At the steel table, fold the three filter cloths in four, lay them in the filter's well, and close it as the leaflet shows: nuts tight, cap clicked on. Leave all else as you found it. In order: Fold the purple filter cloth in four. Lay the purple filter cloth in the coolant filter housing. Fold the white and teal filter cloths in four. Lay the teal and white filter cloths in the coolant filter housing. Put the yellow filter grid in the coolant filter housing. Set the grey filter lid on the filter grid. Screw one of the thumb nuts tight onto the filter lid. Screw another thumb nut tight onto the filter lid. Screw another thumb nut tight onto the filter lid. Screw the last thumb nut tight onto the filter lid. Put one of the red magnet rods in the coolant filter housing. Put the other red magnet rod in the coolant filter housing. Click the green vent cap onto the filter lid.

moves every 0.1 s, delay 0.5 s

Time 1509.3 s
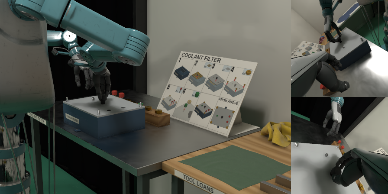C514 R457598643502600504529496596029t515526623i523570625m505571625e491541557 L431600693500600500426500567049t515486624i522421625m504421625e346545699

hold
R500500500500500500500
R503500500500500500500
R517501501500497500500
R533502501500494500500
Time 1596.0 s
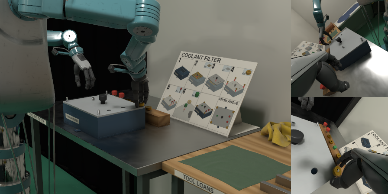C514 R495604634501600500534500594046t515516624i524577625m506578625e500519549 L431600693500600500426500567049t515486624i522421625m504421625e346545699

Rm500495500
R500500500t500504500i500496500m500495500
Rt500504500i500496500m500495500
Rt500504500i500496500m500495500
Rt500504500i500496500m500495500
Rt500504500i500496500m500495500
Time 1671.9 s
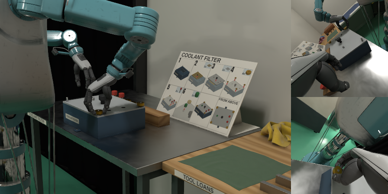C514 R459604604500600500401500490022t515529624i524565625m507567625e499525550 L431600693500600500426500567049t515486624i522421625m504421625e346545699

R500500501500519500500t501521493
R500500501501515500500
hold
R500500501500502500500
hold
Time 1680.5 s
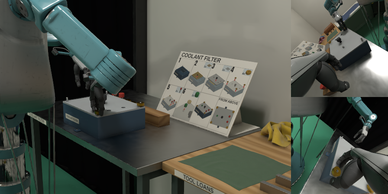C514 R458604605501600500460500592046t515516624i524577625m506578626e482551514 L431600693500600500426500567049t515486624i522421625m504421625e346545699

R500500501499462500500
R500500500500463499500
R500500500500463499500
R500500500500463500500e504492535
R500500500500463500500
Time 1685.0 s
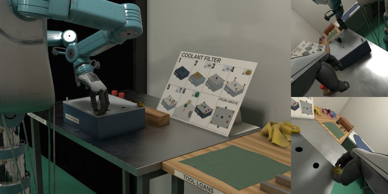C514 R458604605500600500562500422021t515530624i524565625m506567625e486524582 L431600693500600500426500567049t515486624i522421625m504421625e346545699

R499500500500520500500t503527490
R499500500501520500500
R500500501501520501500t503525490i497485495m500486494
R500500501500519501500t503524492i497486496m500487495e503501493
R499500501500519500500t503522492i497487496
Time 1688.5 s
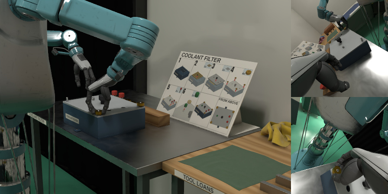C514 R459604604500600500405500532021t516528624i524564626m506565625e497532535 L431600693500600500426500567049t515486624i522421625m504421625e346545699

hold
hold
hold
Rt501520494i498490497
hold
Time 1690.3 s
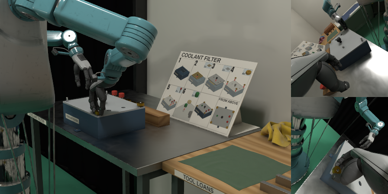C514 R459604604500600500445500584021t516529624i524565625m507565625e495532522 L431600693500600500426500567049t515486624i522421625m504421625e346545699

R502500500500516500500
R502500500500519499500
R502500500500519499500
R502500500500520499500
R502500499501519499500
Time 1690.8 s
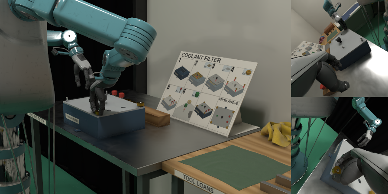C514 R459604604500600500449500586021t516529624i524565625m507565625e495532521 L431600693500600500426500567049t515486624i522421625m504421625e346545699

R502500500501512499500
R502500500
hold
hold
R502500500500508500500
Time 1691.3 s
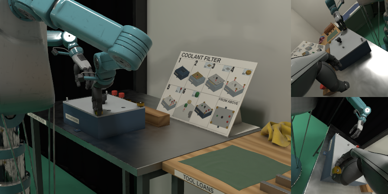C514 R459604604499600500479500598021t515529624i524565625m507565625e491538516 L431600693500600500426500567049t515486624i522421625m504421625e346545699

R502500499500516500500
R502500499499520499500
R501500499499520499500t504518494
R501500499500520499500
R502500499500519499500
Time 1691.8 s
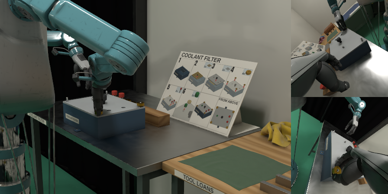C514 R458604604500600501489499599021t515529624i524565625m507566625e490540515 L431600693500600500426500567049t515486624i522421625m504421625e346545699

R502500499500512499500
R502500499500505499500t507519494i497489496m499488496
hold
hold
R502500499499509500500e499503504
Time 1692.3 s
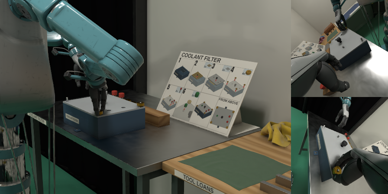C514 R458604604500600501522500598021t513529624i525565625m507566625e485547514 L431600693500600500426500567049t515486624i522421625m504421625e346545699

R501500499499517500500
R501500499499520499500t508520493i497488496
R501500498500520499500
R501500498500521500500
R501500498499520500500
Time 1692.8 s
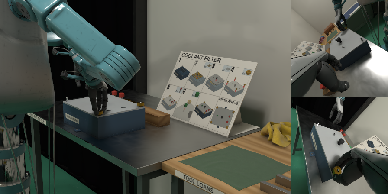C514 R458604604500600501532499595021t513529624i524564625m507566626e483550515 L431600693500600500426500567049t515486624i522421625m504421625e346545699

R501500498499513499500t510521493m499487494
Rt504520494m499486494
Rm499485494
hold
R503500496499502500500
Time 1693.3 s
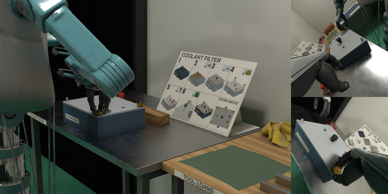C514 R458604604499600501561499579022t512529624i524564625m507567626e479557519 L431600694500600500426500567049t515486624i522421625m504421625e346545699

R502500497499508500500
R502500497499515499500
R502500497499519499500e490513514
R502500496498518499500t500516495i499491497
R502500495498511500500
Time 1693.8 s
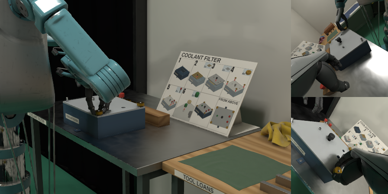C514 R457604605500600501569499573020t517530624i524563625m506567626e476560521 L431600694500600500426500567049t515486624i522421625m504421625e346545699

R502501494499505500500t498514495i499493498m499485494
hold
R501501495t498514495m500486494
R501500495t497513496i498494498
R501498496
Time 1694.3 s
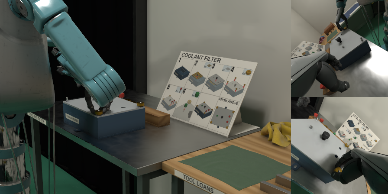C514 R457604606500600502582499558018t520532624i523562624m507567626e472565527 L431601694500600500426500567049t515486624i522421625m504421625e346545699

R500496498
hold
hold
hold
Rt498507498i500497499m499493497
Rt501500500i501500500m500499500
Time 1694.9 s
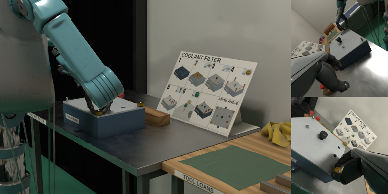C514 R458604605500600502586500552019t520531624i524562625m507567626e472566527 L431600694500600500426500567049t515486624i522421625m504421625e346545699

Rt500499500i500501500m500501500
Rt500498500i499502500m500501500
Rt499498500i499502500m500502500
Rt499497500i499502500m500502500
Rt498491500i500509500m500507499
Rt497488500i500514500m500509499
Ri500513500m499507499
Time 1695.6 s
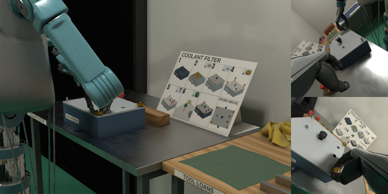C514 R458603605500600501586500551023t520529624i524564625m507569626e472566528 L431600693500600500426500567049t515486624i522421625m504421625e346545699

Rt498494500i500506500
hold
Rt499499500i500499500
R501499500
R502497500
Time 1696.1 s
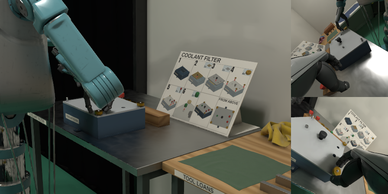C514 R458603605500600501586500552042t517519624i523576625m507577626e472566528 L431600693500600500426500567049t515486624i522421625m504421625e346545699

R503493500500499500500
R503490500500497500500
R503489500500496500500
R504489500500495500500
R508490500500494500500
R514492497500493500500
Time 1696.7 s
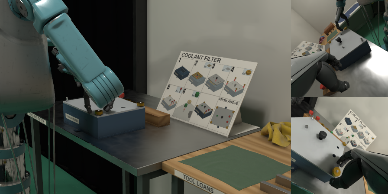C514 R458603605500600501586500552049t516515624i523579625m506579625e472566528 L431600693500600500426500567049t515486624i522421625m504421625e346545699

R522494494500492500500
R531494491500492500500
R536495489500492500500e518467470
R537497488500491500500
R535498488500491500500
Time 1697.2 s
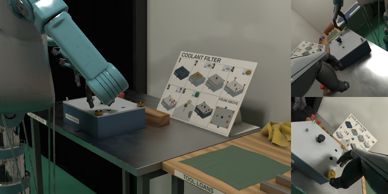C514 R460598605500600501582500557049t516515624i523579625m506579625e475563527 L431600693500600500426500567049t515486624i522421625m504421625e346545699

R533499489500491500500
R532500489501490500500
R531500489501490500500
R531500488500490500500
R530500488500490500500
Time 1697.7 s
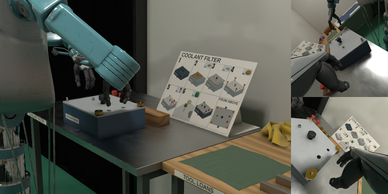C514 R477595600500600500571500570049t516515624i523579625m506579625e484548513 L431600693500600500426500567049t515486624i522421625m504421625e346545699

R531500488500490500500
R531500488500490500500
R524500491500493500500
R511500495
R502500499
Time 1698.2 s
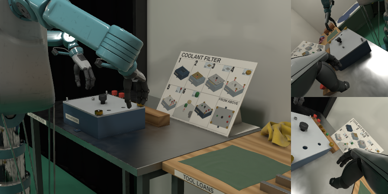C514 R492594595500600500559500581049t516515624i523579625m506579625e486534502 L431600693500600500426500567049t515486624i522421625m504421625e346545699

hold
hold
Lt500501500i500498500m500499500
Lt500506501i500492502m500495501
Lt500516501i501483501m501487501
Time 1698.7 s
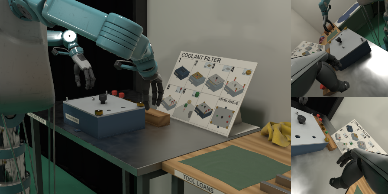C514 R507594590500600500545500589049t516515624i523579625m506579625e486528498 L431600693500600500426500567049t515486624i522421625m504421625e346545699

Lt501521500i502481500m502479501
Lt501520497i502482497m502478499
Lt500513498
hold
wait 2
L502495500500494500500t500492502i500510501m500506500
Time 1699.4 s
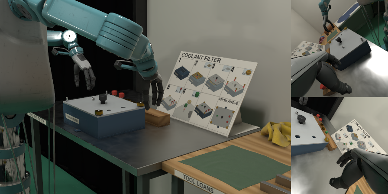C514 R506594590500600500546500589049t516515624i523579625m506579625e486528498 L431600693500600500426500567077t515500626i522405627m505409627e346545699

L505490500500489500500t500487502i500516501m500512500
L508490500500487500500t500485502i500515501m500512500
L511492499500487499500i500513500m500512500
L514495499500487500500i500513500m500512500
L517497499500487500500i500512500m500512500
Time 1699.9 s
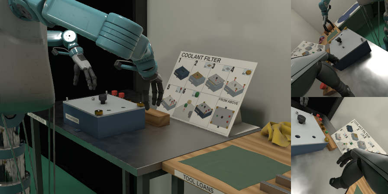C514 R506594590500600500546500589049t516515624i523579625m506579625e486528498 L431600693500600500426500567096t515513623i524394624m506394625e346545699

L521498499500487500500t500500498i500505500m500512500
L524498499500486500500t500495499i500504500m500505500
L527499498500486500500t500492499m500505500
L529499498500487499500t500491499i500502500
L529499498500487499500t500501500m500501500
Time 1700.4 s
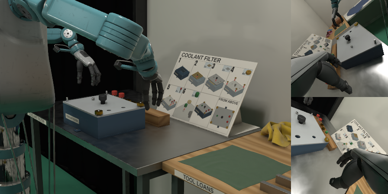C514 R506594590500600500546500589049t516515624i523579625m506579625e486528498 L436596693500600500413500549067t515495627i524416625m506411625e346544699

L527500498501486500500t500494500i500504500m500505499
L527500497501486500500t500498500i501500500m500501500
L527501496500486499500t500495500i500499500
L527504496500486500500t500495500i500501500m500501500
L526505496501486500500t500497500i500499500m500499500
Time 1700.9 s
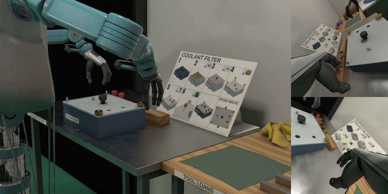C514 R506594590500600500546500589049t516515624i523579625m506579625e486528498 L447596693499600500404500528052t515490624i524424625m506422625e355547697

L526506495501486500500
L524507495500486499500
L520508496500486499500
L516508497500487500500
L512509497501488500500
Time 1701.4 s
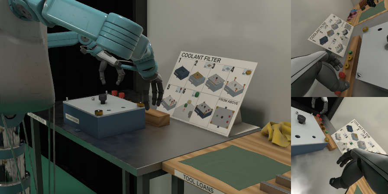C514 R506594590500600500546500589049t516515624i523579625m506579625e486528498 L462596691500600499400500502046t515485624i524424625m506424625e368551693

L509509498501490500500
L507511498500491500500
L507513498500491500500
L505514499500490500500
L503513499500491499500
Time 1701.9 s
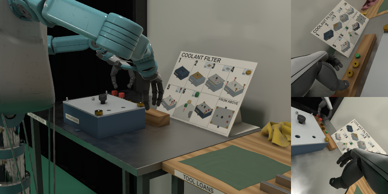C514 R506594590500600500546500589049t516515624i523579625m506579625e486528498 L475600689500600499403500474043t515482624i524424625m506424625e379554686

L501508499501495499500
hold
hold
hold
hold
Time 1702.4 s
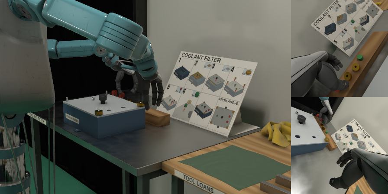C514 R506594590500600500546500589049t516515624i523579625m506579625e486528498 L479605688500600500409499459043t515482624i524424625m506424625e384556680

L500500501
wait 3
L500506500
L500513501
L500515500
L500512500t500499500
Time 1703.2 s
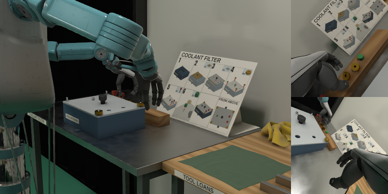C514 R506594590500600500546500589049t516515624i523579625m506579625e486528498 L480608688500600500412500453043t515482624i524424625m506424625e385558678

L500509499t500499500
L500507500t500499500
L500504500t500501500
Lt500501500
hold
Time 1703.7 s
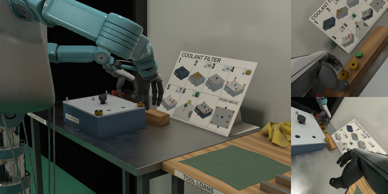C514 R506594590500600500546500589049t516515624i523579625m506579625e486528498 L480613689500600500412500453043t515482624i524424625m506424625e385558677

Lt500499500i500501500m500501500
Lt500499500
Lt500495500i500506500m500505500
Lt500489500i500511500m500510500
Lt500488500i500512500m500511500
Lt500497500i500501500m500501500
Lt501493498i499502499m500502499
Lt501486495i499505497m500505497
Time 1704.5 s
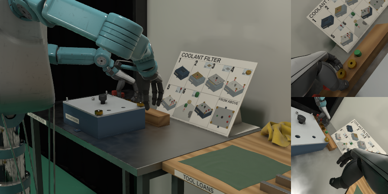C514 R506594590500600500546500589049t516515624i523579625m506579625e486528498 L480615689500600500412501453043t515482624i524424625m506424625e385559676

Lt502482494i499509497m500508497
Lt501485495m500508497
Lt501484495i498510498m500510497
hold
hold
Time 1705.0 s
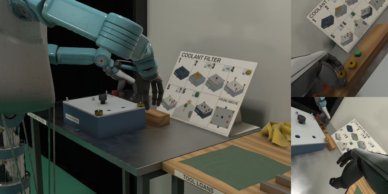C514 R506594590500600500546500589049t516515624i523579625m506579625e486528498 L480615689500600500412501453026t515474625i524433626m506432625e385559676

Lm500509497
hold
L500498500
L500496500
L500492500
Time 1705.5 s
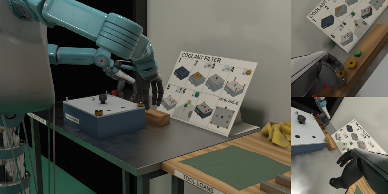C514 R506594590500600500546500589049t516515624i523579625m506579625e486528498 L480615689500600500412500453021t515470623i524434625m506433625e385559676

L500490500
L500487500
L500485500
L500487500
L500493500
hold
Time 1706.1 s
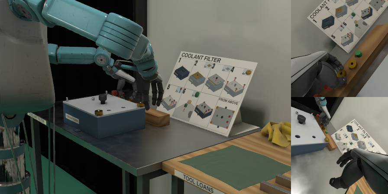C514 R506594590500600500546500589049t516515624i523579625m506579625e486528498 L479614689500600500412500453021t515470623i524434625m506433625e385559677

hold
hold
Le502493507
L501500499e502484515
Le503479519
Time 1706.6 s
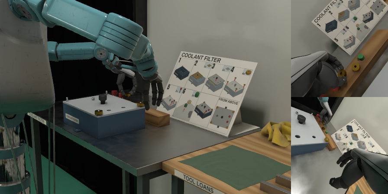C514 R506594590500600500546500589049t516515624i523579625m506579625e486528498 L479608689500600500412501453021t515470623i524434625m506433625e384558678

Le504477518
Le505476516
Le506476514
Le507476512
Le508475511
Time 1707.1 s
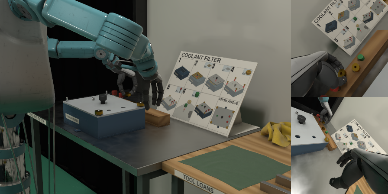C514 R506594590500600500546500589049t516515624i523579625m506579625e486528498 L480608688500600501412501453021t515470623i524434625m506433625e385555681

Le510474508
L500500500499500501500e511474506
Le512474504
Le512474502
Le512474500
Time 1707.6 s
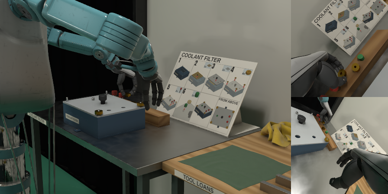C514 R506594590500600500546500589049t516515624i523579625m506579625e486528498 L480608688501600501412501453021t515470623i524434625m506433625e388542689

Le512475498
L499500499e515475495
L499497500500497500500e512477495
L500491500500490500500e508485496
L500488500500484501500e506491496
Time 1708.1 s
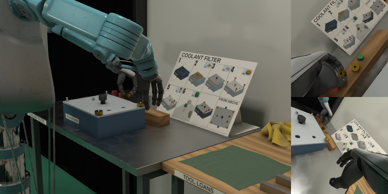C514 R506594590500600500546500589049t516515624i523579625m506579625e486528498 L480608689500600500412500453021t515470623i524434625m506433625e393529692

R500500500 L500487499500482501500e505494496
L500487499500482500500e507495495
L500488499500482500500e506497495
L499489499500482500500e506502495
L497491499500482501500e505501495
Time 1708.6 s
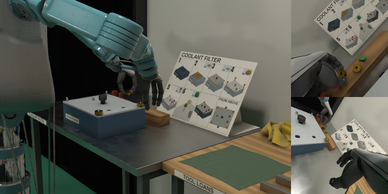C514 R506594590500600500546500589049t516515624i523579625m506579625e486528498 L479606689500600500417500445021t515470623i524434625m506433625e400517691

L496492499500482501500e506500494
L495492498500482500500e508498493
L494492498500482500500
L493492498501482500500
L492494498501482501500
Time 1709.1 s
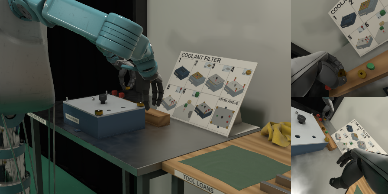C514 R506594590500600500546500589049t516515624i523579625m506579625e486528498 L479599688500600499440500420021t515470623i524434625m506433625e402515688

L491496498500482501500
L491497497500482500500
L490498497500482500500
L489499497500482501500
L488499497500483501500
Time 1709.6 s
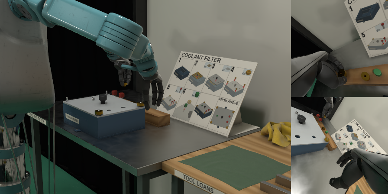C514 R506594590500600500546500589049t516515624i523579625m506579625e486528498 L476595687500600500470500405021t515470623i524434625m506433625e406515685

L487500496500483500500e502501497
L486500496500482500500e504500496
L487499496500482500500
L488499497500482501500
L488500497500483501500
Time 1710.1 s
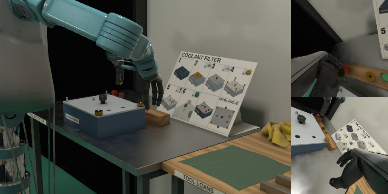C514 R506594590500600500546500589049t516515624i523579625m506579625e486528498 L470594686500600499503499400021t515470623i524434625m506433625e408516683

L490500496500483500500
L492500497500482500500
L494500497500482501500
L495501497500483501500
L495501498500483500500t501485495i499509497
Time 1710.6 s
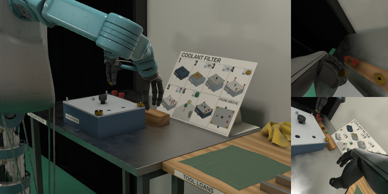C514 R506594590500600500546500589049t516515624i523579625m506579625e486528498 L464594684500600499535499407021t515470623i524434625m506433625e409518681

L495501498500482500500
L496502498500482500500
L497502498500483500500
L498502499501483500500
L498502499500485501500
